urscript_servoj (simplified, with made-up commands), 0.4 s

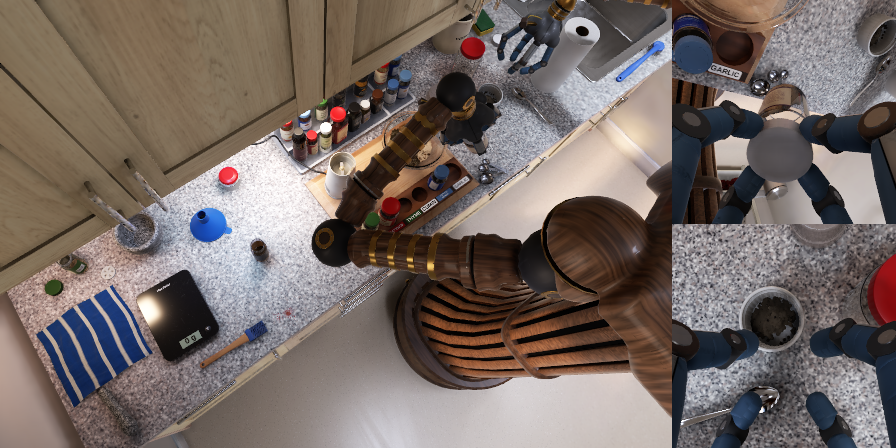R joints 77 83 -107 102 103 -64 78, 602 -398 149, 2 42 -91, 52 -78 -35, 64, tips 0 -42 179, 42 0 178, 0 42 179, -42 0 178. L joints 45 60 -82 135 81 -89 -112, 446 -12 293, -9 -46 -88, 96 -28 5, 47, tips 0 31 177, 36 -1 179, 1 -36 177, -30 0 176. Torso joints 522. Base. Camera 167 689 1333, 25 -22 -94, -59 -81 3
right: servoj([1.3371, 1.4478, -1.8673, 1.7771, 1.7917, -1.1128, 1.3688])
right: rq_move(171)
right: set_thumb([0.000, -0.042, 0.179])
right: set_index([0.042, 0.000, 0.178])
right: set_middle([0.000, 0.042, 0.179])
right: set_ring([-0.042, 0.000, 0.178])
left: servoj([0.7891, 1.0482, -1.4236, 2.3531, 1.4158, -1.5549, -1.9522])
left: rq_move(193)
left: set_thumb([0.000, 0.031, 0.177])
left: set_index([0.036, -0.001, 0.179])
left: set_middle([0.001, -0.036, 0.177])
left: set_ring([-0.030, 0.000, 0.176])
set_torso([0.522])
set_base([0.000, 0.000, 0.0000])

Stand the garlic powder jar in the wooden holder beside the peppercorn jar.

right: servoj([1.1787, 1.5036, -1.9652, 1.6401, 1.5834, -1.0817, 1.3979])
right: set_index([0.043, 0.000, 0.178])
right: set_ring([-0.042, 0.000, 0.179])
left: servoj([0.5782, 1.2278, -1.4629, 2.3232, 1.4131, -1.6765, -2.0188])
left: rq_move(213)
left: set_thumb([-0.001, 0.005, 0.163])
left: set_index([-0.007, -0.002, 0.153])
left: set_middle([-0.001, 0.005, 0.152])
left: set_ring([0.012, 0.000, 0.147])
set_base([0.000, 0.000, -0.0002])
